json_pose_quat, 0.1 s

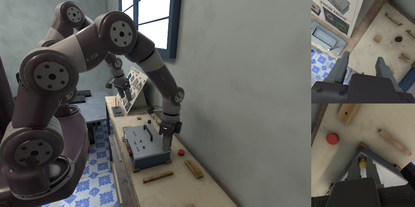R 450 -98 943, -1 2 -100, -70 -72 -1, 17. L 372 330 1007, 28 14 -95, 42 -91 -1, 60. Base. Camera 196 -556 1336, 36 85 -38, 93 -37 5
{"right": {"position": [0.450, -0.098, 0.943], "rotation": [0.006, -0.927, 0.376, 0.008], "gripper": 0.017}, "left": {"position": [0.372, 0.330, 1.007], "rotation": [0.037, -0.965, -0.211, -0.154], "gripper": 0.060}, "base": [0.000, 0.000, 0.000]}

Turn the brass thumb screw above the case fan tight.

{"right": {"position": [0.451, -0.098, 0.943], "rotation": [0.002, -0.805, 0.593, 0.009], "gripper": 0.013}}
